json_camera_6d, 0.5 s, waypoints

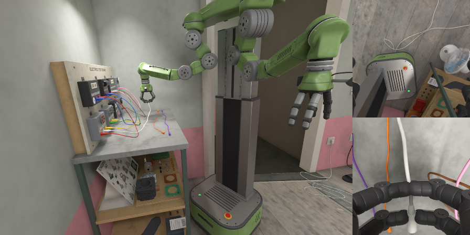R -219 -115 1237, 6 93 37, -98 12 -13, 0, tips 18 -5 129, 18 4 129, -18 10 129, -18 -10 129. L 433 5 513, 7 96 28, -86 20 -47, 126, tips 18 74 147, 18 -74 147, -18 -74 147, -18 74 147. Base. Camera 1199, -7 -96 -28
{"right": {"position": [-0.219, -0.115, 1.237], "rotation": [0.163, 0.355, -0.921, -0.985, 0.118, -0.129], "gripper": 0.000, "thumb": [0.018, -0.005, 0.129], "index": [0.018, 0.004, 0.129], "middle": [-0.018, 0.010, 0.129], "ring": [-0.018, -0.010, 0.129]}, "left": {"position": [0.433, 0.005, 0.513], "rotation": [0.507, 0.212, -0.836, -0.859, 0.201, -0.470], "gripper": 0.126, "thumb": [0.018, 0.074, 0.147], "index": [0.018, -0.074, 0.147], "middle": [-0.018, -0.074, 0.147], "ring": [-0.018, 0.074, 0.147]}, "base": [0.000, 0.000, 0.000]}

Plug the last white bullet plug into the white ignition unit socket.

{"right": {"position": [-0.228, -0.115, 1.101], "rotation": [0.579, 0.365, -0.729, -0.815, 0.287, -0.504], "gripper": 0.000, "thumb": [0.018, 0.011, 0.117], "index": [0.018, -0.021, 0.108], "middle": [-0.018, -0.015, 0.109], "ring": [-0.018, 0.015, 0.109]}, "left": {"position": [0.434, 0.005, 0.513], "rotation": [0.507, 0.212, -0.836, -0.859, 0.201, -0.470], "gripper": 0.126, "thumb": [0.018, 0.074, 0.147], "index": [0.018, -0.074, 0.147], "middle": [-0.018, -0.074, 0.147], "ring": [-0.018, 0.074, 0.147]}, "base": [0.000, 0.000, 0.001]}
